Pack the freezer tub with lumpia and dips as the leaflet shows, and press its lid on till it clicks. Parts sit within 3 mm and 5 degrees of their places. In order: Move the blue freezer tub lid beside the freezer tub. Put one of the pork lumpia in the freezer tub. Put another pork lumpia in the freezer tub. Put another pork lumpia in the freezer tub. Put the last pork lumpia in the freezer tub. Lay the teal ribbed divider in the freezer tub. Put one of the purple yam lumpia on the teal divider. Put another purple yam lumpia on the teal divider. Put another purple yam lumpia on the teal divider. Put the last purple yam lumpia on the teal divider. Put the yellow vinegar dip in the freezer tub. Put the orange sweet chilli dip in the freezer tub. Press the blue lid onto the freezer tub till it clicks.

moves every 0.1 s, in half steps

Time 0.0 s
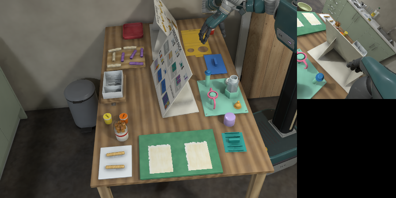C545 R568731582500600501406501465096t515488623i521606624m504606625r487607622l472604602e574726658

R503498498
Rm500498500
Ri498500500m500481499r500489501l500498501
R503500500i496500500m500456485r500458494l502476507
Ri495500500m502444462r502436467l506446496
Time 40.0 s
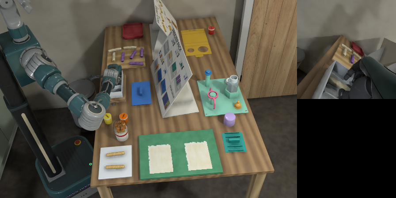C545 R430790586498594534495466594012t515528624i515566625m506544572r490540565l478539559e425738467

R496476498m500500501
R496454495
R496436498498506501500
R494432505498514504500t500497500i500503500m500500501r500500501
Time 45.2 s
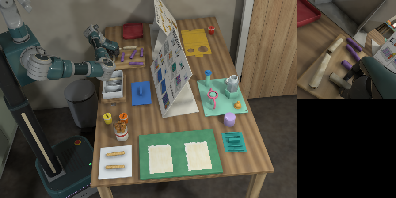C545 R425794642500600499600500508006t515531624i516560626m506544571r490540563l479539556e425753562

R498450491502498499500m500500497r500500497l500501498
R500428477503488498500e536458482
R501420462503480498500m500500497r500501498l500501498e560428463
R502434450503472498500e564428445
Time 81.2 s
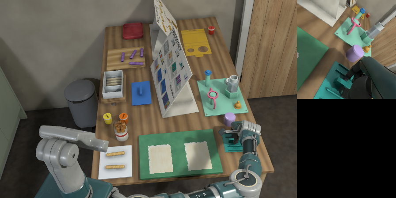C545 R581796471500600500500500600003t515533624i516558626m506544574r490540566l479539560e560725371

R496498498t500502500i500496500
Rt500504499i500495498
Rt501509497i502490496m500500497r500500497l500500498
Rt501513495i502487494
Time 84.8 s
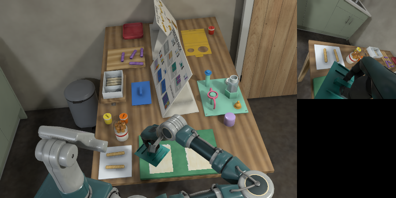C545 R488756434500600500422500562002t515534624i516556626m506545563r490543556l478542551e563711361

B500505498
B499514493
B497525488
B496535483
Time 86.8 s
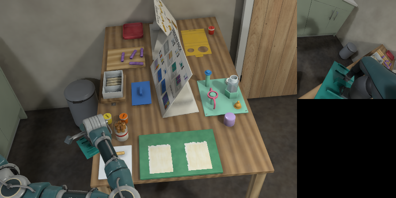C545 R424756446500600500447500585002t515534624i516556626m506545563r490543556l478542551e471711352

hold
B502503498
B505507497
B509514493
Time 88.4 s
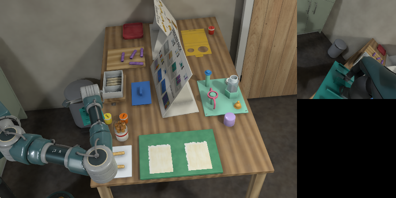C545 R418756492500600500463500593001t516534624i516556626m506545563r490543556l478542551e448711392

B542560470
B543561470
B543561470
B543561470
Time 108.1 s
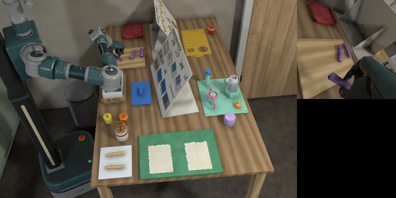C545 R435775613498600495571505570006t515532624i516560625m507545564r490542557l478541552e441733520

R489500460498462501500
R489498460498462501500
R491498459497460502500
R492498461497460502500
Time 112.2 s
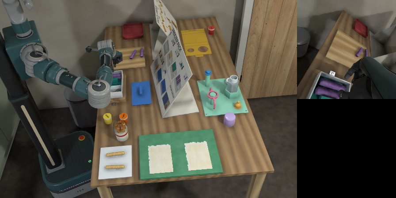C545 R432775589499600491514510599016t515525624i515568625m506543574r490541566l478538559e433726488

R511500534500538497500
R511502534502536499500e515506532
R511502534502536499500e515504536
R511500534502538496500
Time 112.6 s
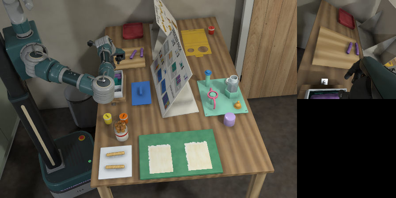C545 R435775597498600492544508590016t515525624i515568625m506543574r490541566l478538559e436728496

R510502533500538497500
R510502533502536499500
R510502533502536499500
R510502533500538497500
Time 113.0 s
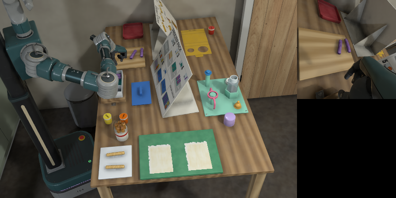C545 R438776604497600494567507574016t515525624i515568625m506543574r490541566l478538559e439730506

R511500534500538497500
R511500534500536497500
R511502534500536497500
R510502533500538497500
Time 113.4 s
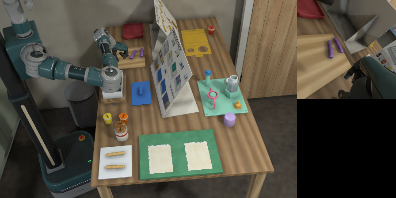C545 R441776610497600495583505556016t515525624i515568625m506543574r490541566l478538559e440733518

R510502533500538497500e503504556
R510500533502536496500e500502556
R511500534500536497500e499504557
R510502533502538499500e495508559
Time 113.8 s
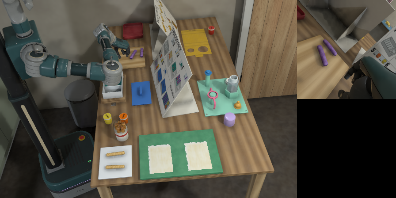C545 R444776618497600497596503528016t515525624i515568625m506543574r490541566l478538559e441734530

R511502534502538499500e494504561
R511502534500536497500e491506560
R513504536500536497500e488506560
R512506539502538499500e488494563
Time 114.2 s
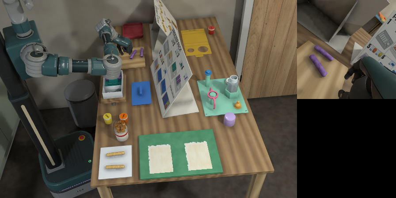C545 R448777626498600498600502500016t515525624i515568625m506543574r490541566l478538559e439735543

R515508542502538499500e488484565
R517510548500536497500e483486569
R521518557500536497500
R525526564500532497500
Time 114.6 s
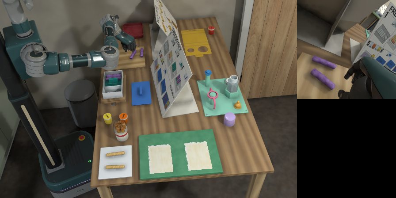C545 R452781637499600499596501473016t515525624i515568625m506543574r490541566l478538559e435733559

R520530558500522497500e466498570
R514526545502510499500e477486551
R507512522e490486526
R502504506502500499500
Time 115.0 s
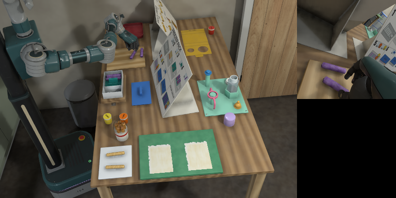C545 R455785645499600499594500466016t515525624i515568625m506543574r490541566l478538559e430731570

hold
hold
R498518501
R498536501500498500500t500503500i500499500
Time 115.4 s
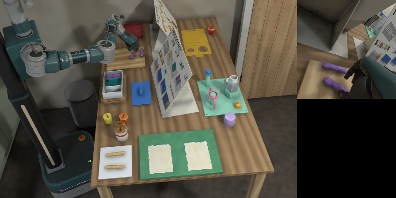C545 R456788645500600500594500466016t515525624i515568625m506543574r490541566l478538559e429732570

R498544501t500506500i500493500
R498540501500498500500i501491500
R498524501t500505500i500496500
Rt500504500i500496500
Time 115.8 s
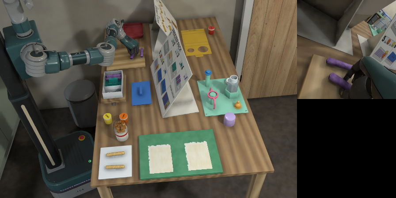C545 R456794645500600500595500467007t515530624i515562625m506543574r490541566l478538559e428736570

R499500498t500501500i500499500
Rt501505498i501494498m500500498r500500498l500501499
Rt501506498i501493498m500500497r500500497l501501497
Rt501508498i501492498m500500497
Ri501493499m500500497r500500497
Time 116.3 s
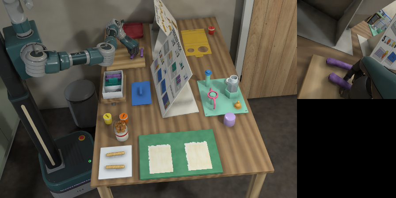C545 R456794645500600500595500467005t515531624i516560625m506544572r491541564l479539556e428736570

Rm500500497r499500497l500500498
R497496500m500500497l500500498
R498476497i501494498m500500497r500500497l500500498
R495452491500498500500
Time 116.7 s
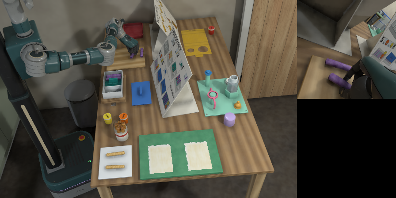C545 R456791645500600500595500467005t515532624i516560626m506544568r490540560l479540554e428736570

R490428477502490499500m500500497r500501497l500501498e530464467
R485420464502480496500
R483434455504472495500
R480460452505466494500m500501498r500501499l500501499
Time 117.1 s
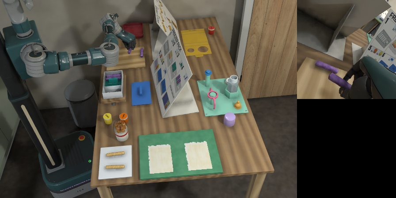C545 R453777637503600502599498483005t515532624i516560625m506544566r490541558l478541552e436729559

R480478452505462494500
R482490454504462495500
R481496456504464495500
R481498456504464495500e515490422
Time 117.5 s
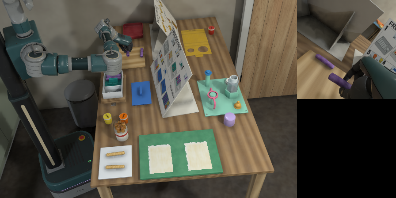C545 R449775627506600507599494511006t515532624i516560625m506545564r490542558l478541552e441728542

R481498456505462494500
R481498456505462494500
R481500456504464495500
R481500456504464495500
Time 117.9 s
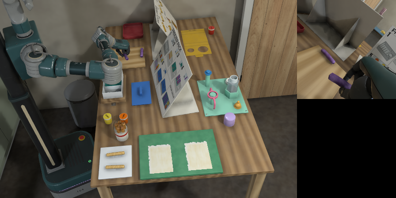C545 R446775619508599511593489534006t515532624i516560625m506545564r490542558l478541552e442727525

R481500456505462494500
R481500456505462494500e488490410
R483500455505464494500
R483498455504464495500
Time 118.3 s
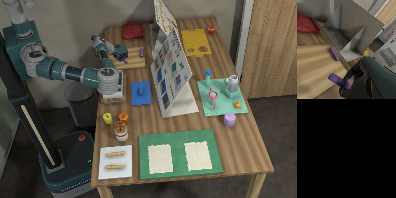C545 R442775608508598517578483560006t515532624i516560625m506545564r490542558l478541552e440725506

R481500456504464495500
R482500458505462494500
R484500457505462494500
R483498455505464494500
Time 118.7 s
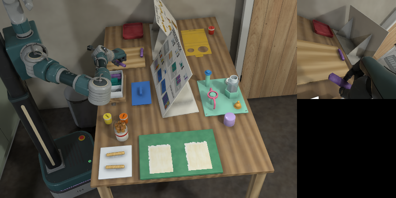C545 R440775600507597522560478577006t515532624i516560625m506545564r490542558l478541552e434723489

R483498455505464494500
R484502457504462495500e462470438
R484500457504462495500e463462443
R482500458504464495500
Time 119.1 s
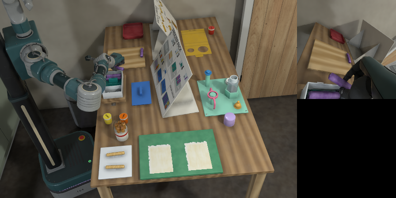C545 R436775589504596527533473591006t515532624i516560625m506545564r490542558l478541552e426717475

R484500459504466495500
R483500462504466495500
R487502464504470495500
R490502467504474495500
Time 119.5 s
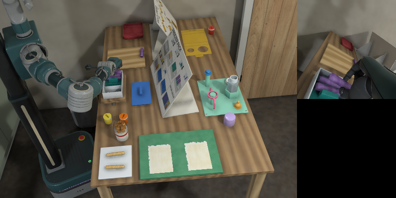C545 R433775582501595530512470595006t515532624i516560625m506545564r490542558l478541552e419710468

R488504471502476496500
R485510471502480496500
R484518469503482498500
R486516475502488499500
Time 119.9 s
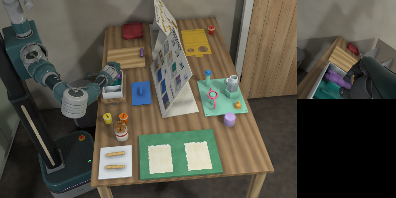C545 R431778575499594533497467594006t515532624i516560625m506545564r490542558l478541552e414712463

hold
R496500501
hold
hold
hold
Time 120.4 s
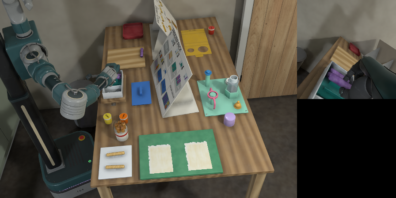C545 R430779574498594533495467594006t515532624i516560625m506545564r490542558l478541552e413713462

R497510502
R498522507
R497528510
R496524508t501505499i501495499
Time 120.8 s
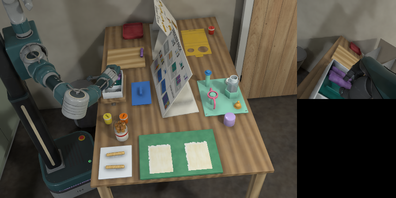C545 R430783574498594533495467594006t515532624i516560625m506545564r490542558l478541552e415714463

R496514505t500502500i500498500
Rt500499500i500501500
Rt500499500i500501500
Rt500498500i500502500
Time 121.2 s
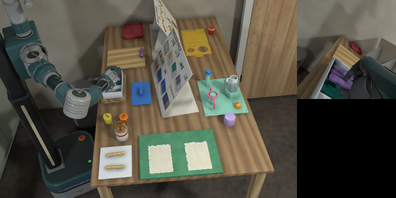C545 R430784575498594533495467594008t515530625i516561626m506545564r490542558l478541552e415715464

Rt500498500i499502500
Rt500498500i499503500
Rm500500502r500499502l500499501
Ri500502500m500501504r500498503l500500503
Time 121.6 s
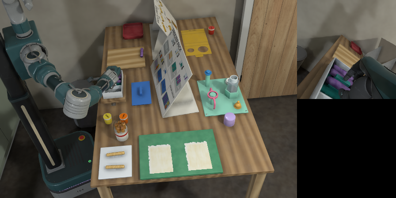C545 R430784575498594533495467594012t515528625i515564626m506545564r490542558l478541552e415715464

Rm500499507r500497504l500499504
Rm500500504r500499505l500499502
Rr500500504l500500502
R496498501m500500502r500501504l501499503
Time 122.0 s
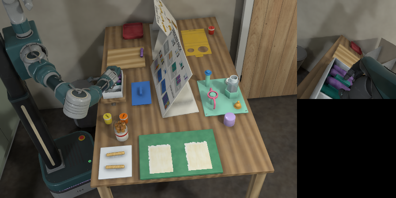C545 R430784575498594533495467594012t515528625i515566626m507544570r490540563l478540555e415715464

Rr500500502l501499504
R497498502r500500502
R497498502m500500502
hold
R496494501
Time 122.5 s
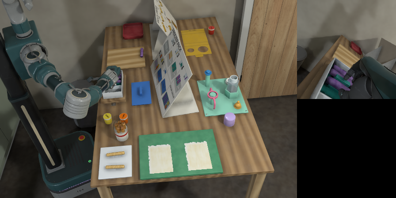C545 R430784575498594533495467594012t515528625i515566626m507544573r490540566l479539559e415715464

R498476497m500500501
R499458496498502501500t500498500i500502500
R506456511497512502500t500497500i500503500
R512466529495524504500
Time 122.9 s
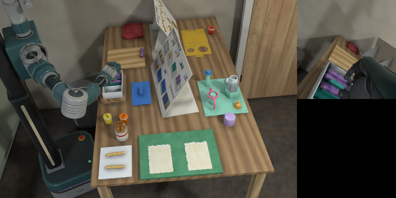C545 R432777575499595531502469595015t515526625i515568626m507544574r490540566l479539559e414713463

R518480539495528504500
R514492540495526504500
R512500539496526505500
R516500543496530505500
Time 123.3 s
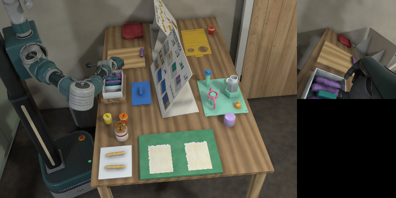C545 R436776584502596528521472594016t515525625i515568626m507544574r490540566l479539559e421709469

R519500551495534506500
R523500556494536505500
R525500554494538505500
R525500554494538505500
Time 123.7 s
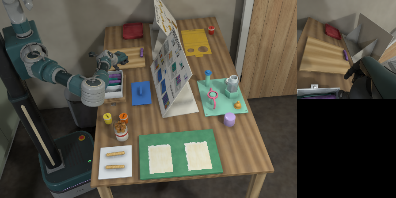C545 R441776595505597522547478586016t515525625i515568626m507544574r490540566l479539559e429716480

R523500553495538506500e539514573
R523502553494538505500
R525500554495536504500
R522502554494536505500
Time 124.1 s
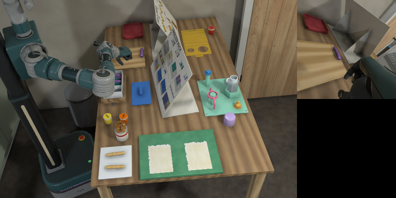C545 R447776606506598517569484571016t515525625i515568626m507544574r490540566l479539559e437719496

R522502554494536505500
R522502554494536505500
R523500553494536505500
R523500553494536505500e512500590
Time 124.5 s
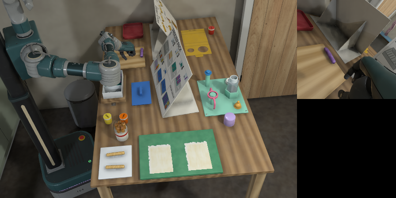C545 R453777617505599511586490550016t515525625i515568626m507544574r490540566l479539559e442721515

R525500554494536505500e507496591
R525502554494536505500
R525502554494538505500
R527506558494538505500
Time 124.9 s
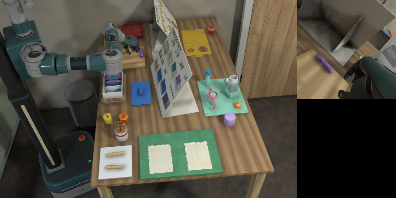C545 R459777628503600505597496525016t515525625i515568626m507544574r490540566l479539559e443721534

R529510563494536505500
R534518573494532505500
R537526580495528504500e464510614
R531530569497520502500
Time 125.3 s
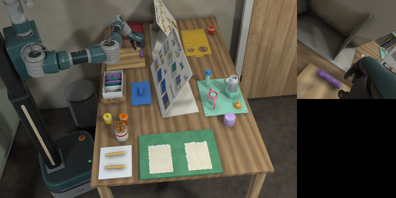C545 R466781642500600500600500504016t515525625i515568626m507544574r490540566l479539559e438723557

R522526548
R513514523
R503504508
hold
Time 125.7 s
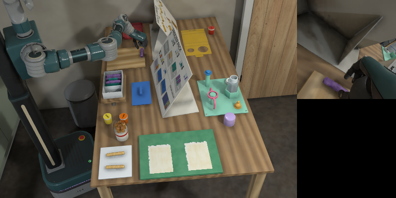C545 R469785648499600500600501500016t515525625i515568626m507544574r490540566l479539559e434725565

hold
R498518501
R498536501t501504500i500496500
R498546501t500507500i500494500
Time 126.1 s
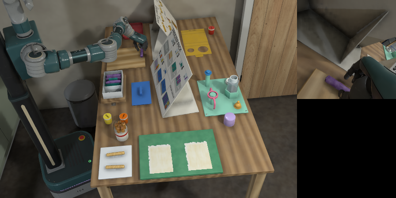C545 R469790649500600500600500501014t515526625i515567626m507544574r490540566l479539559e433727566

R498540501500498500500i500494500
R497524500t500505500i500493500
Rt500501499i500497499
Rt501505498i501493498m500500499r500501498l500500499
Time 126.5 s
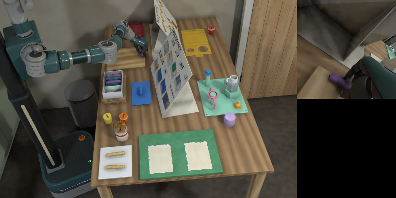C545 R469794649500600500600500502007t515531624i515561626m507544574r490540566l479539559e432730566

Rt501508497i501492497m500500497r500500497l501500497
Rt501508498i501494498
Ri501494498m500500497r500500497
Rm500500497r500500497l500500498
Rm500500497l500500498
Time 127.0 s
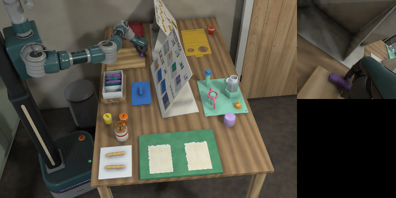C545 R469794649500600500600500502005t515532624i516561625m507544570r490540562l479539556e432730566

R497494500m500500497r500500497l500500498
R496476498
R494454492m500500497r500501498l500501498
R488430479500492500500e523462464
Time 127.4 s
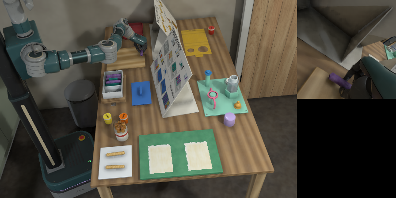C545 R469790648500600500600500502005t515532624i516561625m507544567r491540559l479539554e433728565

R479418463500484500500e532452447
R473432450500474500500m500500499r499501499l500501499e535460427
R469458441500468500500e531478413
R468480439500464500500e525486412
